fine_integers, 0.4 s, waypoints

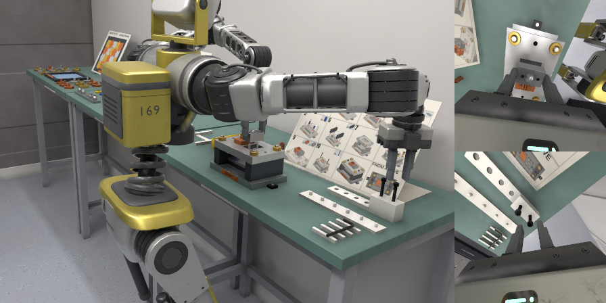R 458 -336 115, 0 0 -100, 90 -44 0, 28. L 301 44 141, 0 0 -100, -100 -6 0, 51. Base. Camera -422 -959 488, 51 80 -32, 85 -52 4
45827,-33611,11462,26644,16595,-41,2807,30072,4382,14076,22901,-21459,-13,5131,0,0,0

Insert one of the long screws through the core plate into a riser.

45810,-33618,11463,26641,16595,-47,2807,30228,4298,14098,22956,-21510,38,3931,-24,-6,-1
